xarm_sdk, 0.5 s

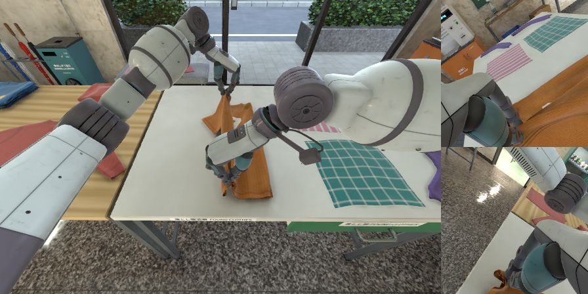R 481 -17 895, 1 1 -100, 0 100 1, 0, tips 19 50 153, 30 58 153, 5 65 155. L 893 -23 904, 0 0 -100, 1 100 0, 0, tips 22 -44 154, 29 -64 155, 6 -61 154. Base. Head 0 48. Camera 245 0 1275, 67 0 -74, 0 -100 0
right.set_servo_cartesian([481.1, -16.7, 895.2, 179.6, 0.5, 180.0])
right.set_gripper_position(0)
right.move_thumb(18.8, 50.1, 153.4)
right.move_index(30.3, 57.7, 153.3)
right.move_middle(4.9, 65.4, 154.6)
left.set_servo_cartesian([893.2, -23.4, 903.9, -179.9, 0.2, 179.5])
left.set_gripper_position(0)
left.move_thumb(21.6, -44.1, 154.3)
left.move_index(29.3, -64.3, 155.0)
left.move_middle(5.7, -61.4, 154.1)
base.move(0.0, 0.0, 0.0)
head.move(0.1, 48.0)

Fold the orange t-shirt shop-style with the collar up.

right.set_servo_cartesian([478.4, -40.9, 919.7, 179.7, 0.4, 180.0])
right.move_thumb(25.2, 84.6, 137.7)
right.move_index(28.0, 38.7, 144.2)
right.move_middle(6.5, 54.8, 148.9)
left.set_servo_cartesian([890.8, -49.3, 932.1, -179.9, 0.2, 179.5])
left.move_thumb(25.3, -81.3, 138.2)
left.move_index(28.6, -40.6, 144.0)
left.move_middle(6.5, -50.6, 148.0)
